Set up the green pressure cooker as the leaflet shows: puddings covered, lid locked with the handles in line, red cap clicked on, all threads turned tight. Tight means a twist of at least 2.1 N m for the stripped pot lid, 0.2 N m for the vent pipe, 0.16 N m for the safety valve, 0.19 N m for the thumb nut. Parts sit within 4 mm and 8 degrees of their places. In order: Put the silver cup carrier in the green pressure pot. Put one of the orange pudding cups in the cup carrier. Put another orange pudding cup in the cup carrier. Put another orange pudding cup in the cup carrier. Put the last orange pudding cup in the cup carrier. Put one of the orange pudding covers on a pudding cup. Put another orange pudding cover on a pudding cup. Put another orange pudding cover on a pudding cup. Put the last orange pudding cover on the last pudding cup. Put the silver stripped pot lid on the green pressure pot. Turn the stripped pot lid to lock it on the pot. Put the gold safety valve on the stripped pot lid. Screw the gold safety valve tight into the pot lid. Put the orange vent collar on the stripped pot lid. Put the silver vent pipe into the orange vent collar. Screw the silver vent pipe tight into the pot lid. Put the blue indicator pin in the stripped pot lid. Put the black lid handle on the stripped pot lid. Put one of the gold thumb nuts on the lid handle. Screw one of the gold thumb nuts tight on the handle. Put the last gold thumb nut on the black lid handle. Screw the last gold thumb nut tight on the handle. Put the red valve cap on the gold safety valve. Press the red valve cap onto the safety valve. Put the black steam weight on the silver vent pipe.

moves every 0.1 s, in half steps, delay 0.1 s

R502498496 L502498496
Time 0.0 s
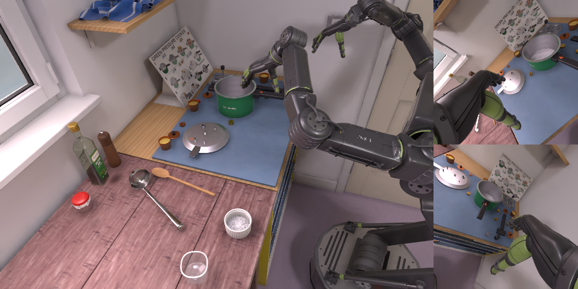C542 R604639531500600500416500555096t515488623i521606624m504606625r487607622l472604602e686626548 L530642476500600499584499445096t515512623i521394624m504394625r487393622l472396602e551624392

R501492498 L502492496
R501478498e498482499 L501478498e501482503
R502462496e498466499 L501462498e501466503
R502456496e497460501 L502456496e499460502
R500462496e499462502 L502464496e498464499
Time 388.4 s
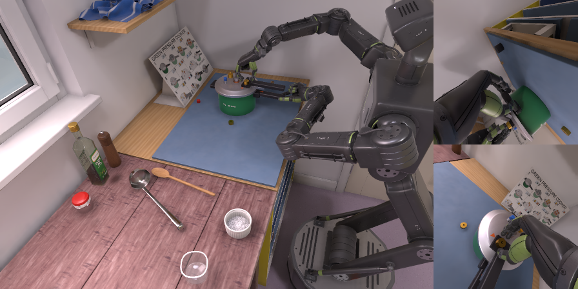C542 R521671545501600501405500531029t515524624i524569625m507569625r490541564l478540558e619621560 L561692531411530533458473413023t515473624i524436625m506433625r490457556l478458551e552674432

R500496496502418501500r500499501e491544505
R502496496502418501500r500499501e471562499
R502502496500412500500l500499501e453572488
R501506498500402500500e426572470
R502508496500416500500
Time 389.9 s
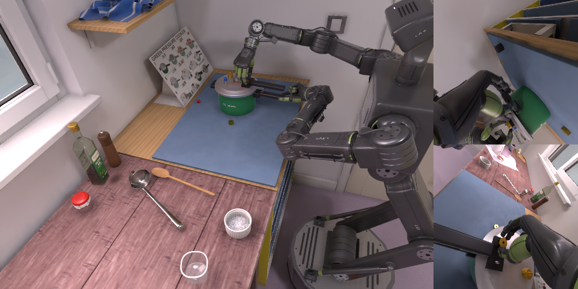C542 R521673545500600500441500419023t515527624i524566625m507565625r490540566l479539560e606639556 L561692530411530533458473413023t515473624i524436625m506433625r490457556l478458551e552675432

R502496496502540501500t500503500i500496500m500501500
R502498496502574501500t501508498i499498499m499496498r500500499l500500499
R504498497500590500500t502517495i499494498m499492497r500500497l501500497
R501498498500590500500t503517495i498493498
R499498497500590500500t503518494i498490497m500490496r500500497l501501497
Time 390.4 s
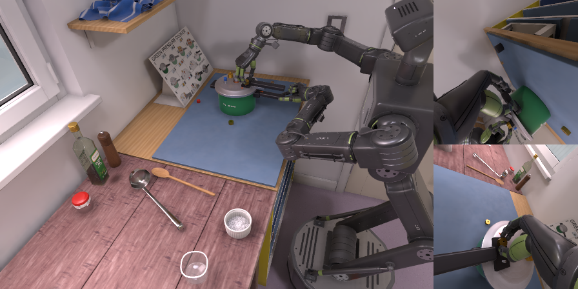C542 R521673545500600501410500456017t515532624i524564625m506564625r490540565l479539558e616639561 L561692531411530533458472413023t515473624i524436625m506433625r490457556l478458551e552675432

R499498497500590500500t502519493i498489497m500490496r500500497l501501497
R501498498499592502500t502520492i498489496r500500497e487498496
R501498498499598502500t502519493i498490496r500500497l500500498
R500498500500606500500t502517494i498491497m500491496r500500497l500500498
R500498500500614500500t501516494l500500498e429488463
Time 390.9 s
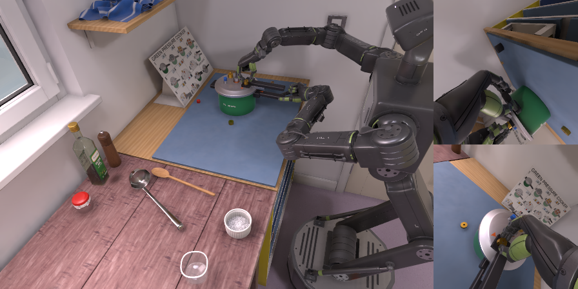C542 R521673545500600500408500540015t515533623i524563625m506563625r490540560l479540554e615637561 L561692531411530533458472413023t515473624i524436625m506433626r490457556l478458551e552674432

R502498501500616500500m500492497r500501498l500501498
R502498501500616500500t501516495i499492498m500493497e420490445
R503500499501616498500t501516495r499501498e419466433
R505500498501616498500e426440423
R507500499501616498500t501516495i499494498m500494498r499501499l500501499e429444414
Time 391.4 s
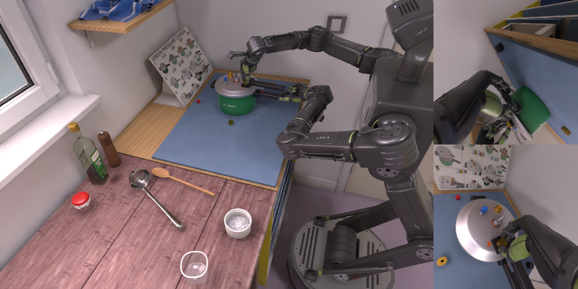C542 R521673545500600499492501600015t515532624i524562625m506562624r490541557l479541552e595632548 L561692531411530533458473413023t515472624i524436625m506433626r490457556l478458551e553674432

R505498498501594498500t501515495r500502499e443464421
R505498498502548501500m500495498
hold
hold
Rt501513496i498495498m500496498 Lt499488497i500503499m500511496
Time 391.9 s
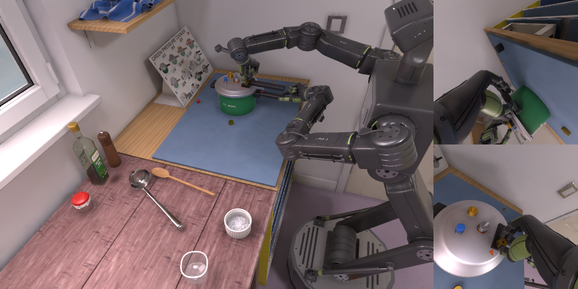C542 R521673545499600500554500584015t515531624i524562625m506562624r490543556l478542551e584623534 L561692530411530534458473413023t515472624i524436625m506433626r490457556l478458551e553675433

Rt500507498i499498499m500498499
R505498498498496499500t500501500i501500500m500500501e496496498
R504500497498494499500t500498500i501502500m500502500e499492497 Lt498490498i499502500m500509497
R504500497498494499500t500497499i500504500m500505500e502490496 Lt498492498i499501500
R502496496500474500500t500497500i500505501m500505500e513474506
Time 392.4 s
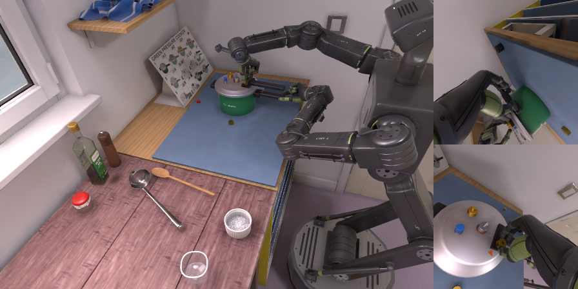C542 R521673545500600500553500585018t515529624i525562624m507562625r490543556l478542551e584622534 L561692531411530533458473413023t515472624i524436625m506433626r490457556l478458551e553674433

R501490498500436500500i500503500e540460533
R501488498498406499500e560464554
R502494496498398499500i500502500m500502500r500500503l500498504
R503496495500398500500t500499500r500499504l500499503
R500496496499396502500i499502501m500502501r500498507l501498506
